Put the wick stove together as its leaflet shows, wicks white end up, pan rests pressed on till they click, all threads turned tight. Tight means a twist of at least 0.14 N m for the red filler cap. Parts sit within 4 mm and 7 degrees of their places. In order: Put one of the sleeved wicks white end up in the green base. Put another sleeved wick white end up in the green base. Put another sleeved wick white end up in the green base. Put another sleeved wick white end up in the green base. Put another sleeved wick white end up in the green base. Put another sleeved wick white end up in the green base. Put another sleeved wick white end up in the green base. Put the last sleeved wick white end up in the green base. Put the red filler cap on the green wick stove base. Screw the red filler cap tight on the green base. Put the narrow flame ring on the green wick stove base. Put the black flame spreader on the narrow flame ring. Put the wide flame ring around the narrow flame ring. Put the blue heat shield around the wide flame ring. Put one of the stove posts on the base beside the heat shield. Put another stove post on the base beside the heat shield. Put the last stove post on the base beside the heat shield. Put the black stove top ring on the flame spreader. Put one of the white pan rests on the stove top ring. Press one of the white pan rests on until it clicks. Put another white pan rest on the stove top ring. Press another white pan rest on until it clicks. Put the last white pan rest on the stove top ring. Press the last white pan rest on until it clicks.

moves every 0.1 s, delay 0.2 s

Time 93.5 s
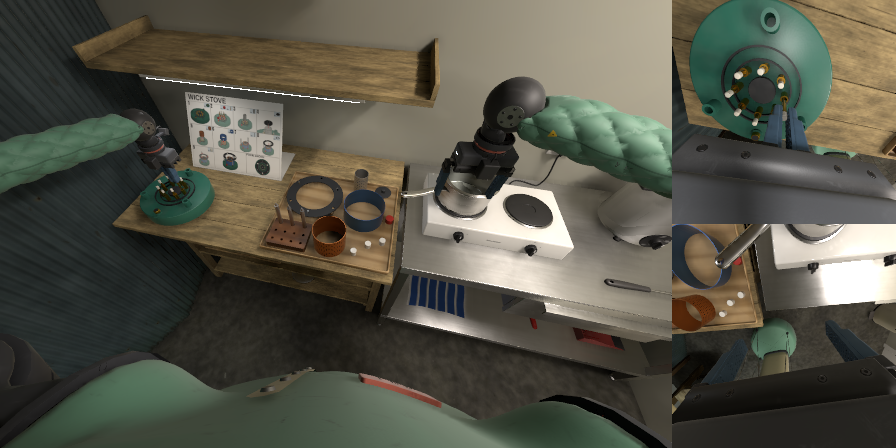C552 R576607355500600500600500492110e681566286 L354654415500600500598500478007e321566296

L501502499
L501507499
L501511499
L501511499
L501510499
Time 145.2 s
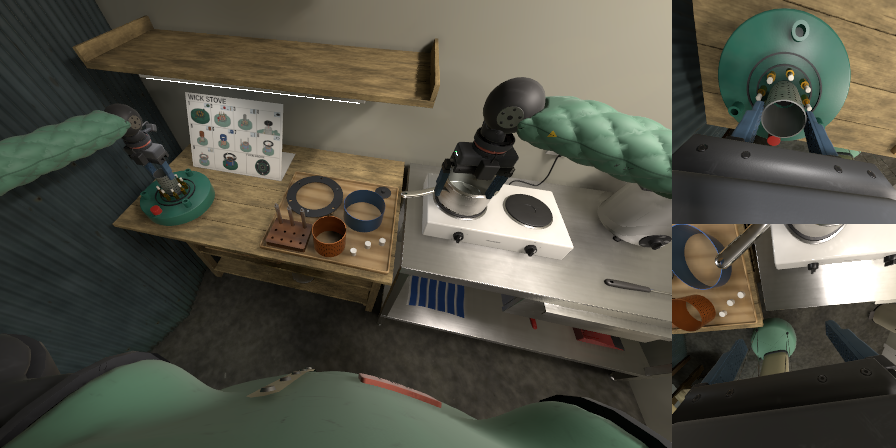C552 R576607355500600500600500492110e681566286 L344651417500600500598500478055e321570294

hold
L500499499
L500501499
L501504499
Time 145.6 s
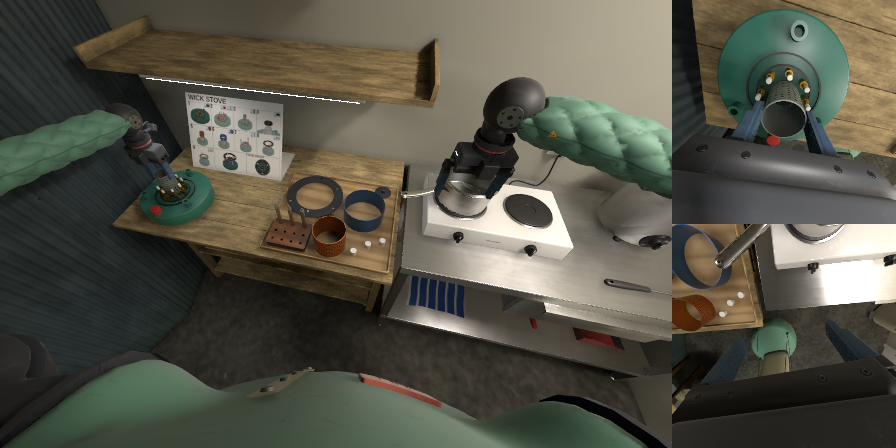C552 R576607355500600500600500492110e681566286 L344652418500600500598500478055e321570294

L501506499
L501505499
hold
hold
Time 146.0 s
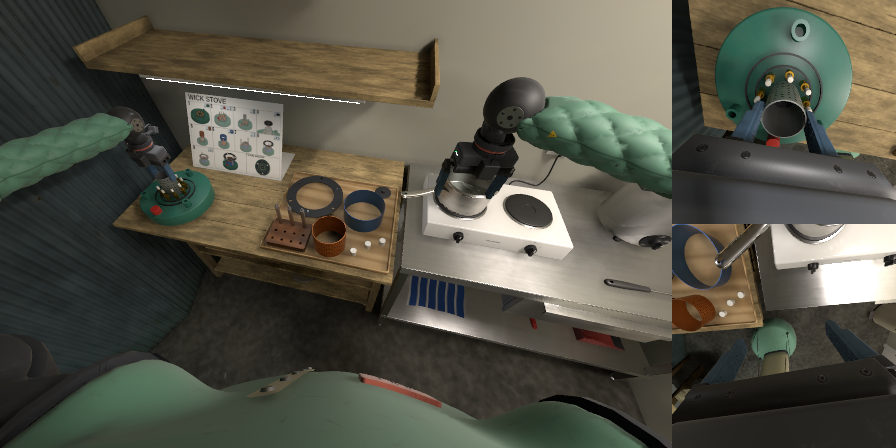C552 R576607355500600500600500492110e681566286 L344655418500600500598500478055e321571295

L500497499500500499500
hold
L501498499500500500511
hold
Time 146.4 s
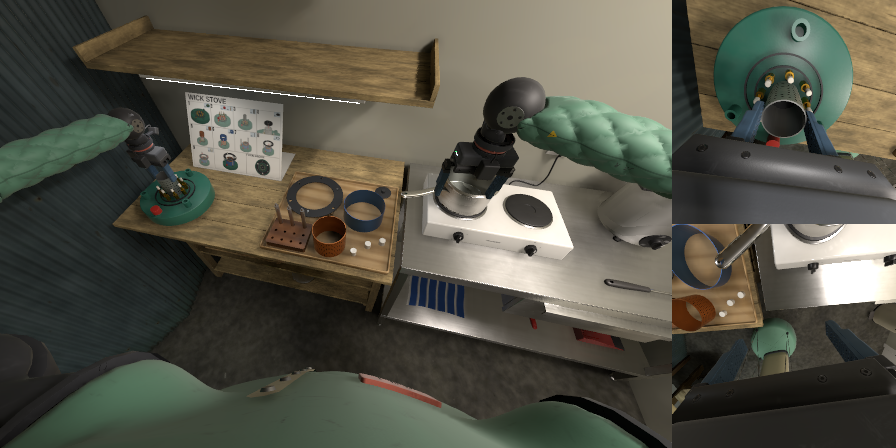C552 R576607355500600500600500492110e681566286 L344655418501600500598499478055e321571295

hold
hold
hold
hold
